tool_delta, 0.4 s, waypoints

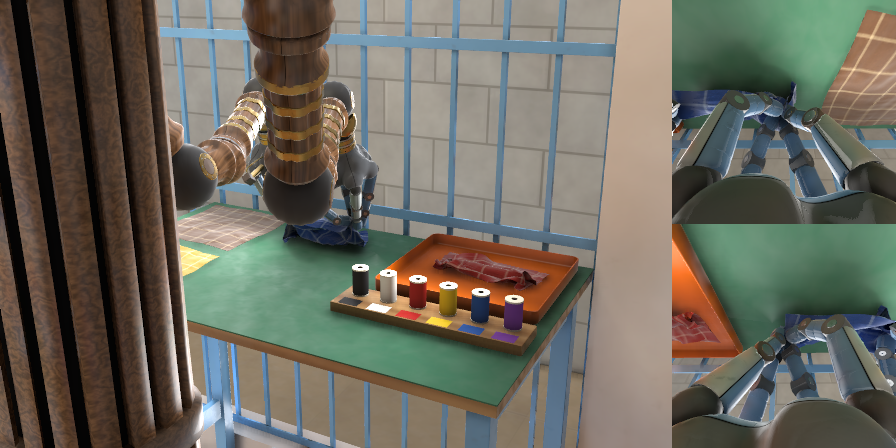R 31 548 1592, 15 96 25, -26 -21 94, 0, tips 0 -8 183, 18 0 168, 3 4 181, -10 0 184. L -117 547 1681, 15 96 25, -95 21 -22, 0, tips 0 7 180, 19 4 171, 8 -12 180, -5 -5 181. Base. Camera 618, -1 33 94, 100 2 0

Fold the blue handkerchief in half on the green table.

R526474516505505500500t500536478i493500497m498458469r547500466 L526527517495506500500t500472480i483497490m492539470r543505469 B500500500
